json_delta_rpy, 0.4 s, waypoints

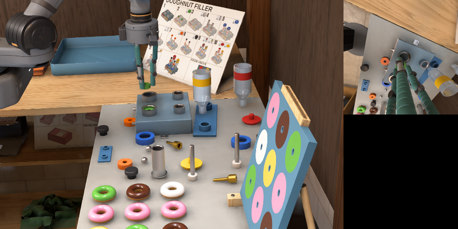R 491 204 119, 0 -1 -100, 43 90 -1, 31. Camera 553 -1496 764, 1 91 -41, 100 -3 -4

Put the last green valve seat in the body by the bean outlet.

{"arm": {"position": {"x": 9.9, "y": 15.6, "z": -13.0}, "rotation": {"roll": 0.2, "pitch": -0.3, "yaw": 5.4}, "grip": 0.20}}
